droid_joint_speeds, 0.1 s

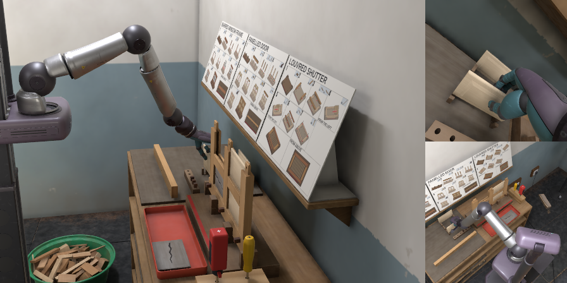R joints -1 69 13 86 31 -26 -33, 682 102 884, 18 -1 -98, 98 -1 18, 10, tips 16 37 124, 22 61 124, 4 62 123, -10 40 66, -22 39 60. Torso joints 839. Camera 156 -1708 1653, 27 90 -35, 96 -28 3

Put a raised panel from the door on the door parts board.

[-0.04, 0.01, -0.04, -0.04, 0.13, 0.03, 0.00, 1.00, 0.000, 0.000, 0.000, 0.000, 0.000, 0.000, 0.000, 0.000, 0.000, 0.000, 0.000, 0.000, 0.000, 0.000, 0.000, 0.000]
